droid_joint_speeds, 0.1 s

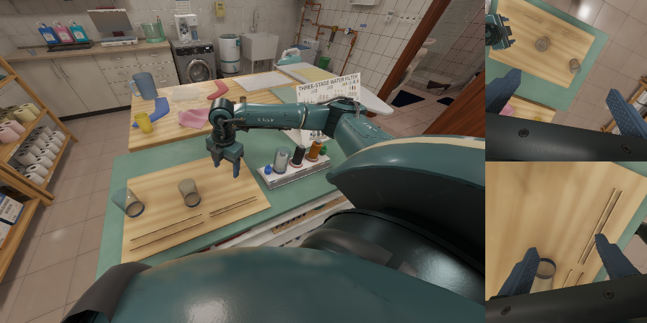R joints 70 50 -76 108 -102 91 125, 438 -214 140, 1 2 -100, -93 -36 -1, 72. L joints 149 3 -119 57 151 -107 47, 415 26 570, 0 0 -100, 0 100 0, 110. Torso joints 495. Base. Head -34 46. Camera 95 -48 564, 58 -39 -72, -57 -82 0

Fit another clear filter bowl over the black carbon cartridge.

[-0.01, 0.03, 0.01, 0.00, 0.01, -0.02, -0.03, 0.35, -0.01, -0.06, 0.00, -0.06, 0.01, -0.02, 0.01, 0.00, 0.000, 0.026, 0.105, 0.29, 0.00, 0.00]
